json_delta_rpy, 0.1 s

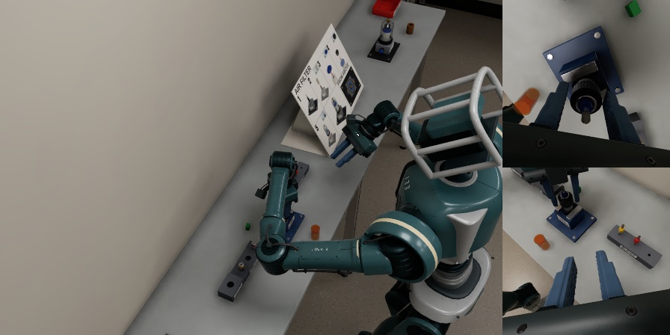R 401 -80 195, 41 58 -70, 87 -48 11, 25. L 477 108 92, 0 0 -100, 90 -44 0, 43. Base. Camera -209 1053 1549, 44 -52 -74, -79 -61 -5

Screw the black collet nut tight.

{"left": {"position": {"x": 0.2, "y": 0.4, "z": -0.7}, "rotation": {"roll": 0.0, "pitch": 0.0, "yaw": 11.6}}}
